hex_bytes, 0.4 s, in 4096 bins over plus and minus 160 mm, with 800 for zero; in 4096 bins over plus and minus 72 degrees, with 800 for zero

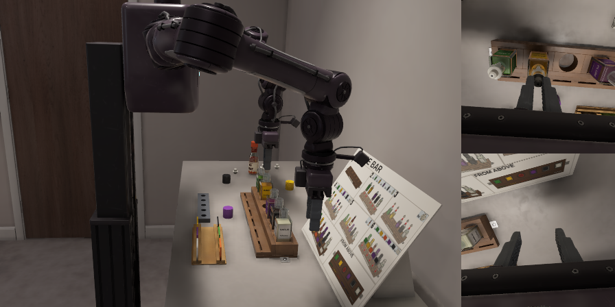R 188 375 811, 0 100 0, -7 0 -100, 50. L 131 405 1291, 0 100 0, 7 0 -100, 11. Base. Camera 1432, 1 27 96, 100 -3 0

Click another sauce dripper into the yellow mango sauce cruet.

7FB8027FE8008008008AE7FD80491E800800800FF6800800800
